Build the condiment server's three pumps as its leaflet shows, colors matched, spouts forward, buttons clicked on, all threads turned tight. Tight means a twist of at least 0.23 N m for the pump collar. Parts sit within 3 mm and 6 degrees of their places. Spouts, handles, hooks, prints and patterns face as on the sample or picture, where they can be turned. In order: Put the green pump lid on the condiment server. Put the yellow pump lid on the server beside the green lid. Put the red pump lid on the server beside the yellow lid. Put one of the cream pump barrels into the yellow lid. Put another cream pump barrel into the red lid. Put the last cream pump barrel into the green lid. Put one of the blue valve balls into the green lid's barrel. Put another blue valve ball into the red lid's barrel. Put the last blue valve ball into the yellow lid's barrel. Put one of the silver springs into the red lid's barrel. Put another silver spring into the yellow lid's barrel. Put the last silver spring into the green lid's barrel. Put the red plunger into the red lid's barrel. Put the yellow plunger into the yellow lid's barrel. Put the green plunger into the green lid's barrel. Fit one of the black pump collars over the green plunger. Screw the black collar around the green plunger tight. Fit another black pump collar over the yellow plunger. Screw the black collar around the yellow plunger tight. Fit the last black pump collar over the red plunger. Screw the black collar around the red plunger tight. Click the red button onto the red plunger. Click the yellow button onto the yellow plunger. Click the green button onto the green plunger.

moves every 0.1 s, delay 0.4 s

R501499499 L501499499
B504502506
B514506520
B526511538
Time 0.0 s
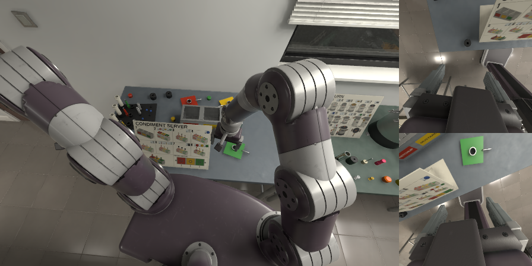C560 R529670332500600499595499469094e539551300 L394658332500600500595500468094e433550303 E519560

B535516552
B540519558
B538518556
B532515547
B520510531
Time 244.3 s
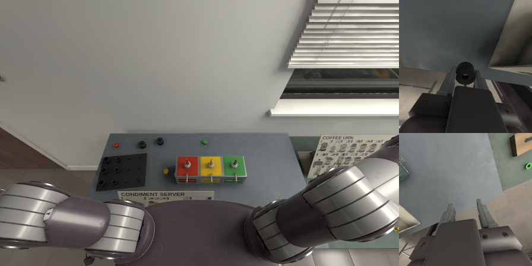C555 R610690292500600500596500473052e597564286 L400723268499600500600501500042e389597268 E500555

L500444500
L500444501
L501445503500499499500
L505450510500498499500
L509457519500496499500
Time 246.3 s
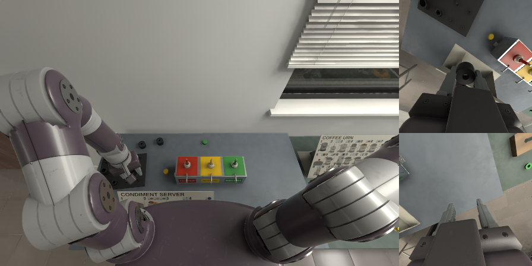C555 R610690292500600500596500473052e596564286 L436668319499600499590501543042e442544295 E500555

L555506512501488499500
L555506511501488499500
L555507510500488498500
L555507510500488498500
L554506510501489499500
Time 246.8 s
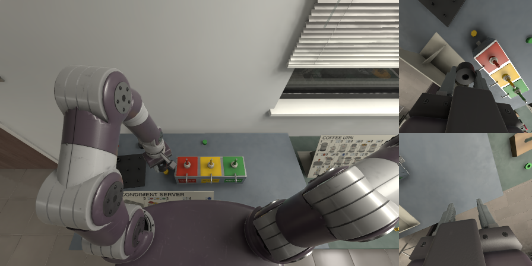C555 R610690292500600500596500473052e596564286 L464671329499600500578501562042e459548304 E500555

L555506511501489499500
L555506511500488498500
L555507510500488498500
L555506510501488499500
L555506510501488499500
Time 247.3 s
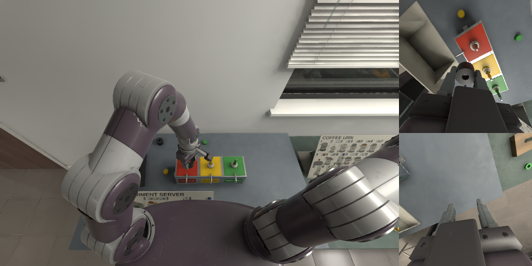C555 R610690292500600500596500473052e596564286 L493675334498600500563501577042e477554307 E500555

L554507510501489499500
L550509510500490499500
L542509508500491499500
L529509505501493499500
L515509502501496499500
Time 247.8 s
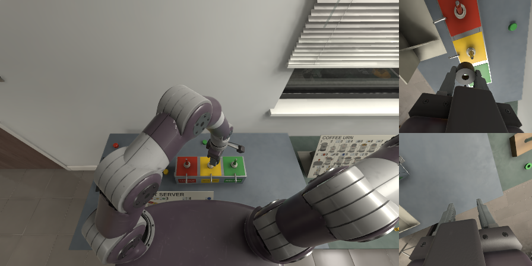C555 R609690292500600500596500473052e596564286 L522678340499600500545501589042e493564309 E500555

L506505501
hold
hold
hold
hold
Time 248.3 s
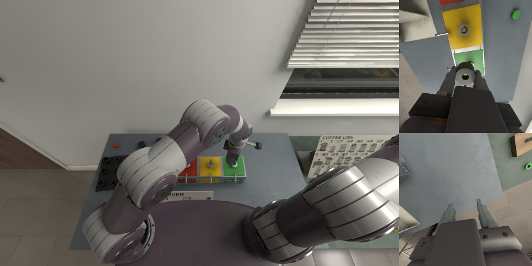C555 R609690292500600500596500473052e595564285 L538683343499600500534500594042e503575310 E500555

hold
L499499498
hold
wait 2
L503499501
L508499502
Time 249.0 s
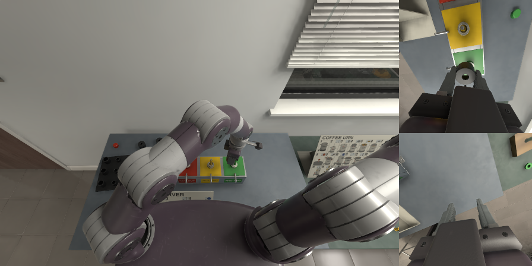C555 R609690292500600500596500473052e595564286 L539683343500600500534500594042e504576310 E500555

L515501504
L518503504
L513509503
L505515501
L501518500
L499519499
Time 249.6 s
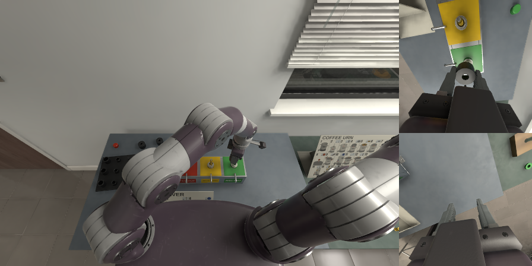C555 R609690292500600500596500473052e596564286 L544684345499600500534500594042e506578311 E500555

L499519499
L499518499
L499515500
L498512500
L498506500
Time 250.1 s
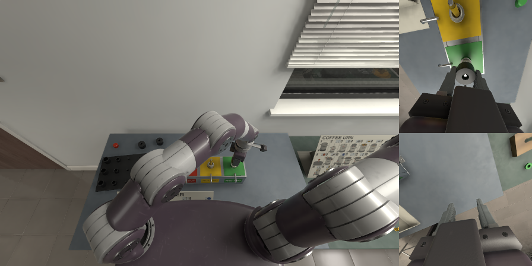C555 R609690292500600500596500473052e595564286 L546693345499600500534500594042e509587312 E500555

hold
hold
hold
L500501499
L500503499
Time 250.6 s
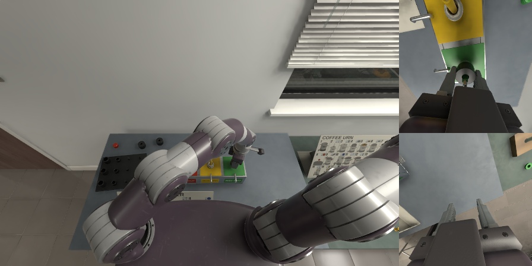C555 R609690292500600500596500473052e595564285 L546700346500600500534500594042e509593313 E500555

L499505499
L499505499
L499505499
L499505499
L499505499500500499500
L499499499
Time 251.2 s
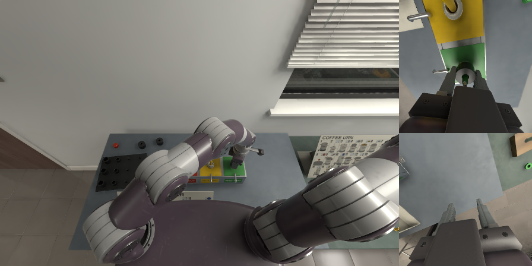C555 R609690292500600500596500473052e595564286 L546701346499600500534500594042e510594313 E500555

L499499499500500500500
hold
hold
hold
hold
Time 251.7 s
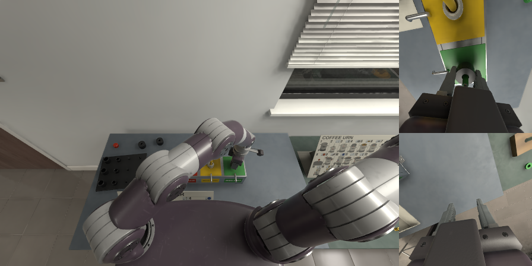C555 R609690292500600500596500473052e596564286 L546702346500600500534500594042e510595314 E500555

L499499500500517500500
L499499500500535499500
L499499500500546499500
L499499500500550500500
L499499500500553500500
L500499501499553500500
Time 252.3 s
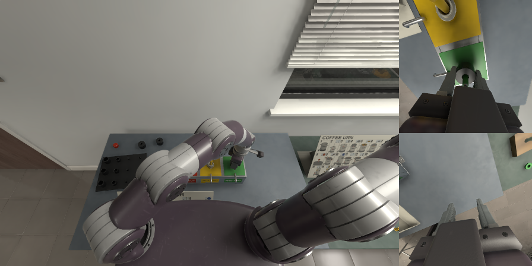C555 R609690292500600500596500473052e595564286 L546702346500600500549500587042e510595314 E500555

L500499501499553500500
L500500501500552500500
L501500501500552499500
L501500501500553500500
L501500501500553500500
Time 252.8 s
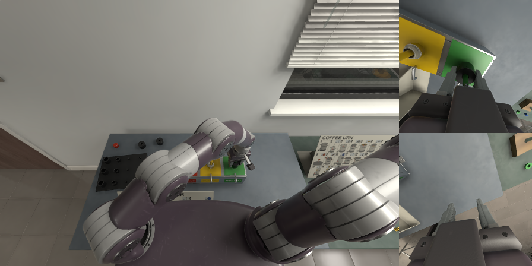C555 R609690292500600500596500473052e596564286 L546702346500600500599500512042e510595314 E500555

L502500501500552499500
L502500501499553499500
L503500501500554499500
L503500500500553499500
L503500500500553499500
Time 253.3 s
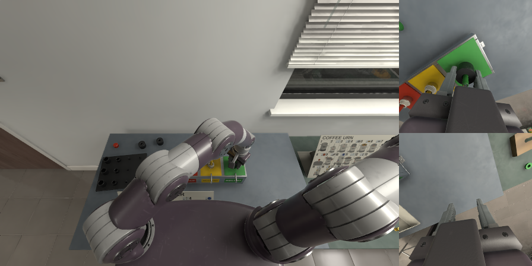C555 R610690292500600500596500473052e596564286 L546703346499600500567500426042e510595314 E500555

L503500499499553499500
L503500499499553499500
L503500499499553499500
L503500498499553499500
L503500498499553499500
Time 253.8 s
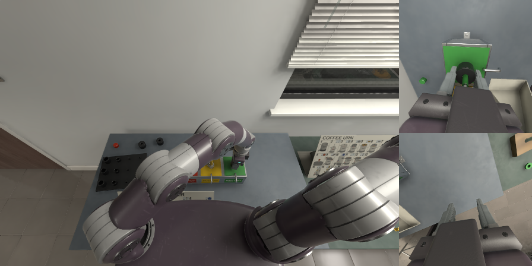C555 R610690292500600500596500473052e596564286 L546703346499600500476500403042e511595314 E500555

L502500498499553499500
L502500497500553499500
L502500497500551499500
L501500498499549499500
L501500498499542499513
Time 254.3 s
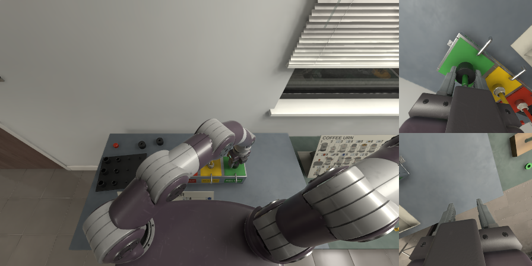C555 R610690292500600500596500473052e596564285 L546703346499600500406499466042e511596313 E500555

L501500498500526500500
hold
L499499499500502500500
hold
hold
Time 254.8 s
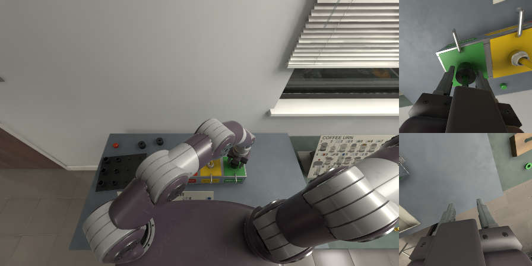C555 R610690292500600500596500473052e596564285 L547703346500600500412500547055e510596313 E500555

hold
hold
L499499499500482500500
L499499499500463500500
L499499499501453500500
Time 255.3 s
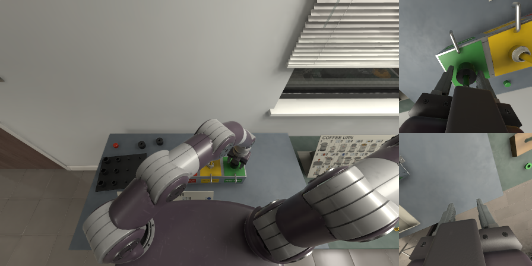C555 R609690292500600500596500473052e595564286 L547703346499600500414499551055e510596313 E500555

L499499499501449500500
L499499499501446500500
L499499499500447500500
L499499499500446500500
L499499500501446500500
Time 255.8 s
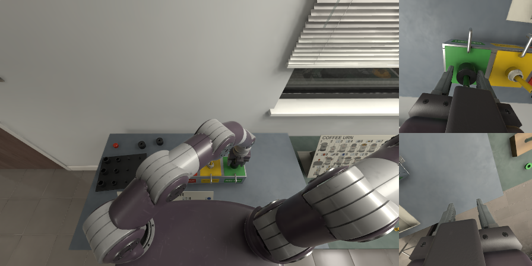C555 R609690292500600500596500473052e595564285 L546703346499600500400499499055e510596313 E500555

L499499500501446500500
L499499499501447500500
L499499499500446500500
L499499498500446500500
L499499499500446500500
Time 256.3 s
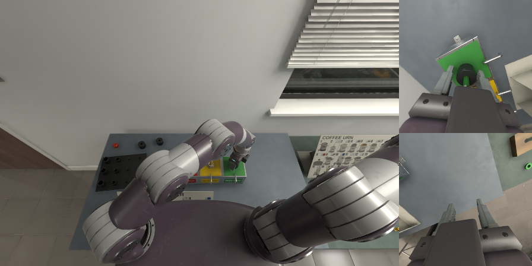C555 R609690292500600500596500473052e595564286 L546703346499600500439500421055e510596313 E500555

L499499499501446500500
L499499499501446500500
L499499499500446500500
L499499499500446500500
L499499499501447500500
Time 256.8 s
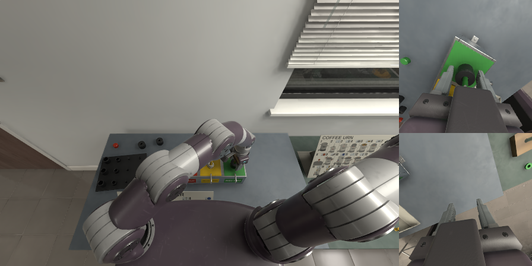C555 R609690292500600500596500473052e595564286 L546703346499600500542500409055e510596313 E500555

L499499499501446500500
L499499499500446500500
L499499499500446500500
L499499499501446500500
L499499499501446500500
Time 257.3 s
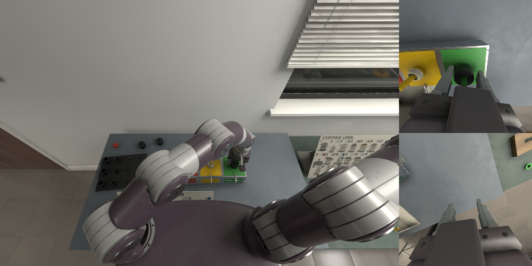C555 R609690292500600500596500473052e595564285 L546703346499600500599501486055e510596313 E500555

L499499499501447500500
L499499499501447500500
L499499499501447500500
L499499499500450500500
L499499499500458499500
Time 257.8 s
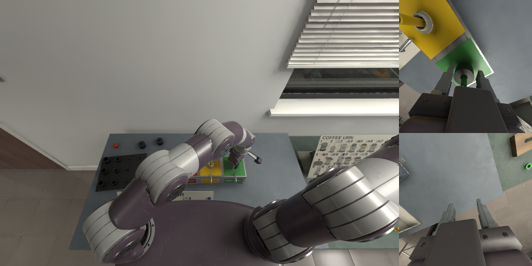C555 R609690292500600500596500473052e595564286 L546703346499600500565500576055e510596313 E500555

L499499499501475500500
L499499499501491500500
L499499499500499500500
L499499499500500500483
hold
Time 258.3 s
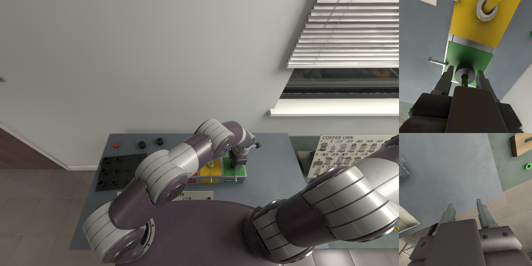C555 R609690292500600500596500473052e595564285 L546703346500600500484500599055e509596313 E500555

hold
hold
hold
hold
L499499499500518500500
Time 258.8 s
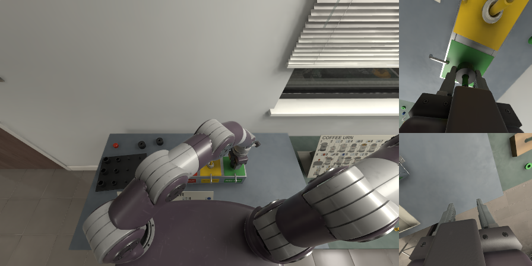C555 R609690292500600500596500473052e595564285 L546703346500600500481500598042e510596313 E500555

L499499499500536500500
L499500499500547500500
L499500499499552500500
L499500500499553500500
L499500500499553500500
L499500500499553500500
L499500501499554500500
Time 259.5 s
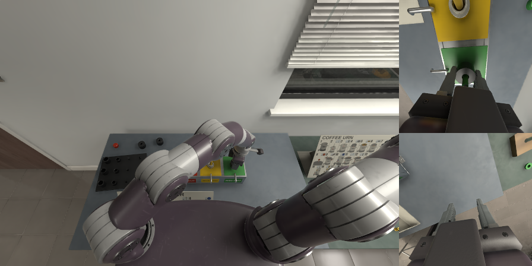C555 R609690292500600500596500473052e595564286 L546703346500600501534500594042e510596313 E500555

L500500501499553500500
L500500501500553500500
L501500501500554500500
L501500501500554500500
L501500501500554500500
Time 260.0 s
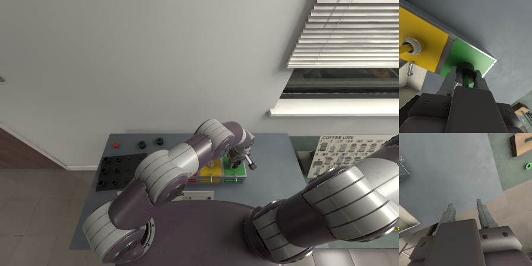C555 R609690292500600500596500473052e596564286 L546703346500600500597500523042e510596314 E500555

L502500501500553500500
L502500501500554500500
L503500501499554499500
L503500500499555499500
L503500500499555499500
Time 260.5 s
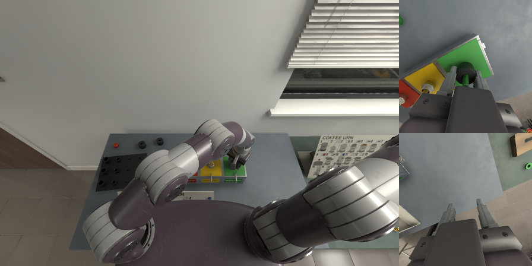C555 R610690292500600500596500473052e596564286 L546703346499600500572501431042e510596314 E500555

L503500500499553499500
L503500499499553499500
L503500499499554499500
L503500498499554499500
L502500498499554499500
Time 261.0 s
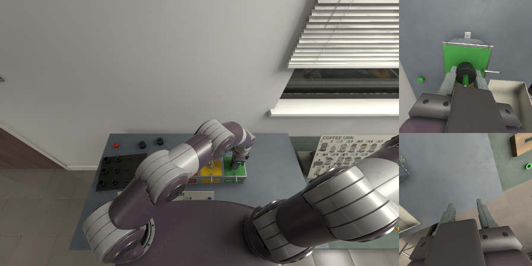C555 R610690292500600500596500473052e596564286 L546703346498600500480500402042e510597313 E500555

L502500498499554499500
L502500497499554499500
L501500497499554499500
L501500498499550499500
L501500498499542499513
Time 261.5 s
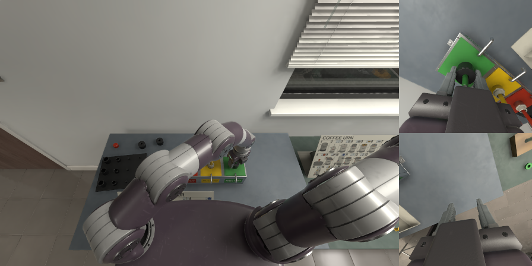C555 R610690292500600500596500473052e596564285 L546703346499600500407499463042e510597313 E500555

L500500498500526500500
L500500499500509500500
L499499499
hold
hold
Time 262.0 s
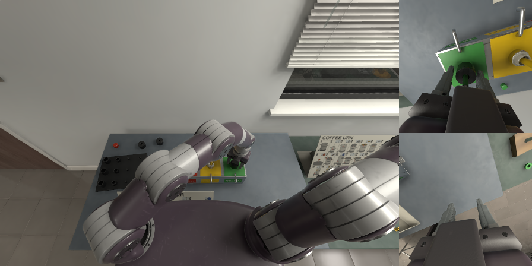C555 R609690292500600500596500473052e596564285 L547704346500600500412500548055e510597313 E500555

hold
L499499499
hold
L499499499500497500500
L499499499500482500500
L499499499501466500500
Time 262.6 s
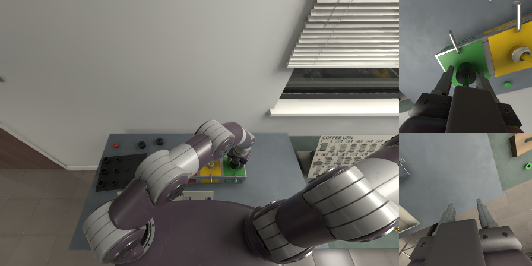C555 R609690292500600500596500473052e595564286 L546704346500600500414499551055e510597313 E500555

L499499499501454500500
L499499499500449500500
L499499499500446500500
L499499499501446500500
L499499499501446500500
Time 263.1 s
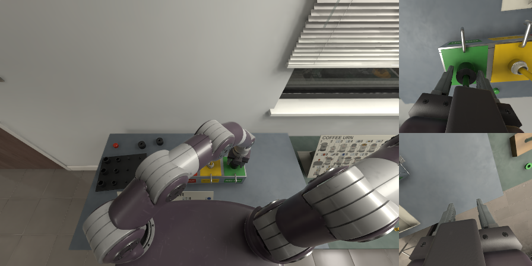C555 R609690292500600500596500473052e595564285 L546704346499600501402499519055e510597313 E500555

L499499499501446500500
L499499499500446500500
L499499499500446500500
L498499499500447500500
L499499499501447500500
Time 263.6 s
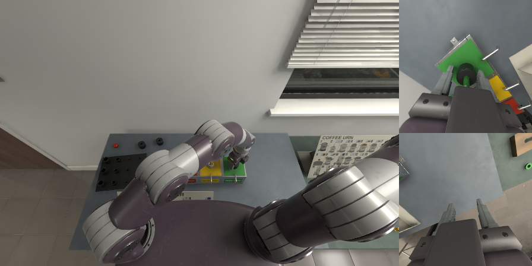C555 R609690292500600500596500473052e595564286 L546704346500600500431500428055e510597313 E500555

L499499499501446500500
L499499499500446500500
L499499499500446500500
L499499499500446500500
L499499499501446500500
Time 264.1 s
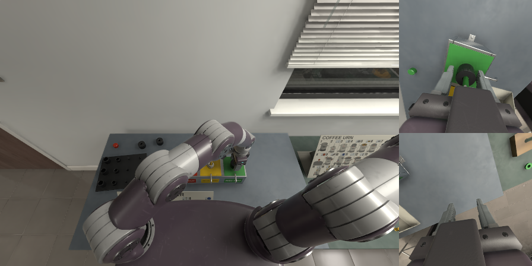C555 R609690292500600500596500473052e595564285 L546704346499600500523501403055e510597313 E500555

L499499499501446500500
L499499499500446500500
L499499499500446500500
L499500499501446500500
L499499499501446500500
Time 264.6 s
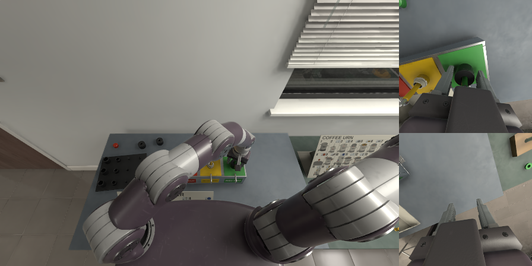C555 R609690292500600500596500473052e595564285 L546704346499600500594501467055e510597313 E500555

L499499499501446500500
L499499499501447500500
L499499499501446500500
Re500501500 L500499499500447499500e502498502
L499499499500451499500
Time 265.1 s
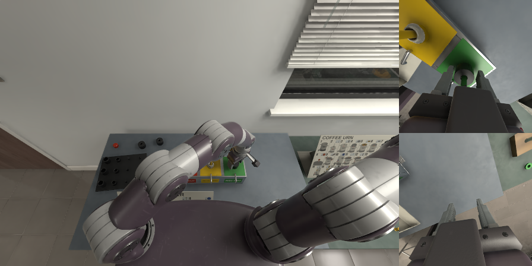C555 R609690292500600500596500473052e595564286 L546704346499600500579501561055e509597313 E500555

L499499499501457500500
L499499499501474500500
L499499499500491500500
hold
L499499499500500500483
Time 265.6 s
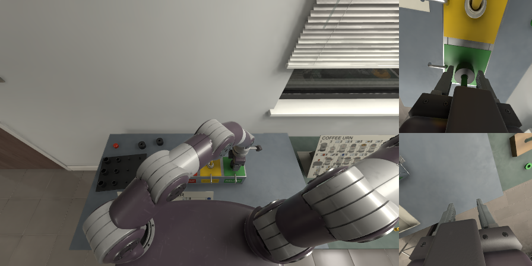C555 R609691292500600500596500473052e595565285 L546704346500600500496500600055e510597314 E500555

hold
hold
hold
hold
hold
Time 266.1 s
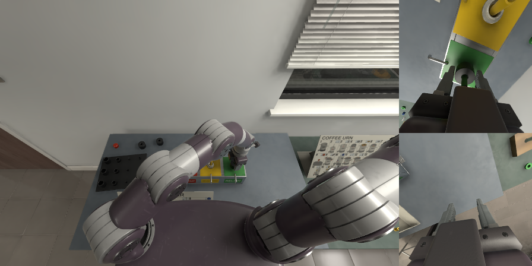C555 R609690292500600500596500473052e595565285 L546704346500600500480500598042e510597314 E500555

L499499499500518500500
L499499499500537500500
L499499499500547500500
L499499499500551500500
L499499500499553500500
L500499500499554500500
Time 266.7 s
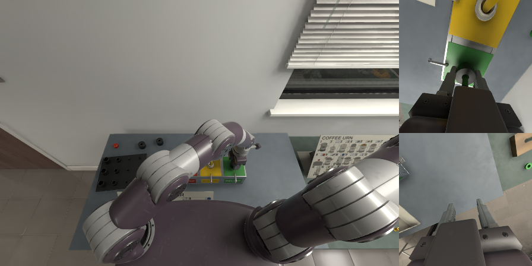C555 R609690292500600500596500473052e595565285 L546704346500600500498500600042e510597314 E500555

L500499500499554500500
L500500500500554500500
L500500501500554500500
L500500501499554500500
L501499501499554500500
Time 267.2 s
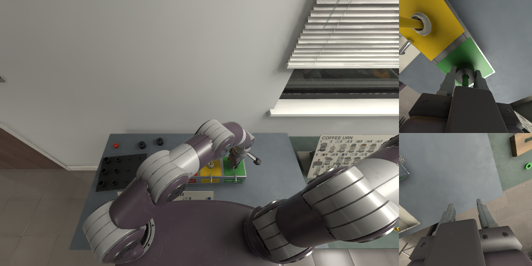C555 R609690292500600500596500473052e595565286 L546704346500600500575500567042e510597314 E500555

L501499501500554500500
L502500501500554500500
L502500501500554499500
L502499501500554499500
L503499500500553499500
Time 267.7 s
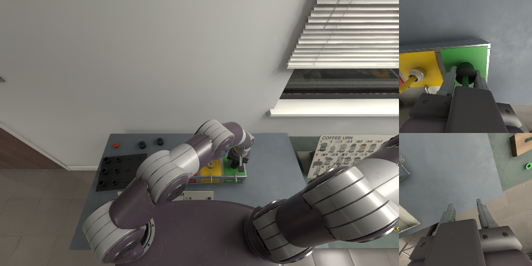C555 R610690292500600500596500473052e596565286 L546704346499600500593501464042e510597314 E500555

L503499500499554500500
L503499500499554499500
L503500499499554499500
L503500499499554499500
L503500498499553499500
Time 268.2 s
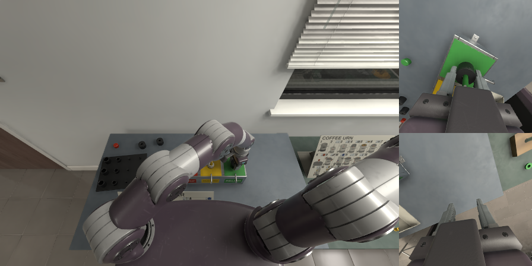C555 R610690292500600500596500473052e596565285 L546705346499600500520501402042e511597314 E500555

L502500498499554499500
L502500498499554499500
L502500498499554499500
L502500497499554499500
L501500497499553499500
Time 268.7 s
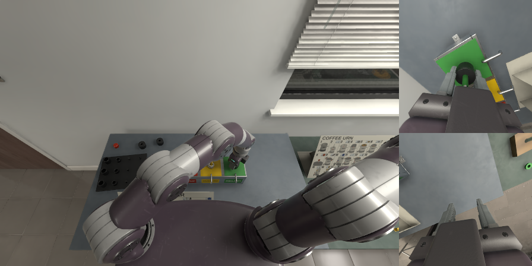C555 R610690292500600500596500473052e596565285 L546705346498600500428499430042e511597313 E500555

L501500498499549499500
L501499499499542500513
L500499499500525500500
L500499499500510499500
hold
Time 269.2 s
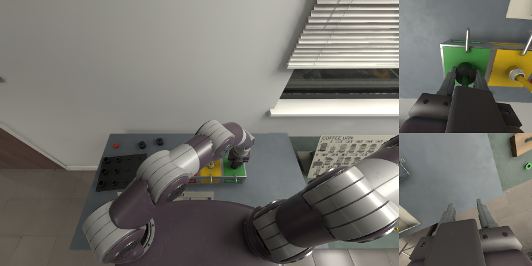C555 R610690292500600500596500473052e596565285 L546705346499600500402499522042e510597313 E500555

hold
L499499499500499500500
hold
hold
hold
